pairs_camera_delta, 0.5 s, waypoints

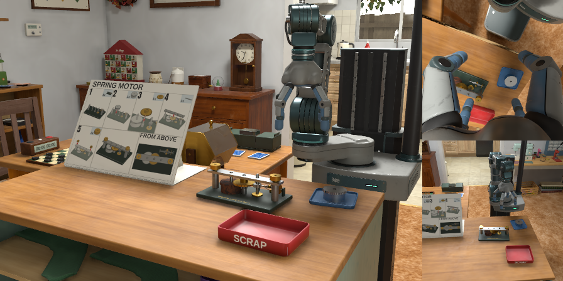R 241 -54 1269, 2 97 23, 58 17 -79, 140, tips 0 -79 158, 80 0 158, 0 80 158, -80 0 158. Base. Camera 423, -1 -97 -23

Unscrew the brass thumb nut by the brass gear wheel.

position x=-34 y=+17 z=-52 rotation rx=+0.5 ry=+39.4 rz=+9.9 grip=-41 thumb thumb_x=+0 thumb_y=+22 thumb_z=+0 index index_x=-21 index_y=+0 index_z=+0 middle middle_x=+0 middle_y=-21 middle_z=+0 ring ring_x=+21 ring_y=+0 ring_z=+0 | base forward=+0 left=+0 turn_left=+0.0
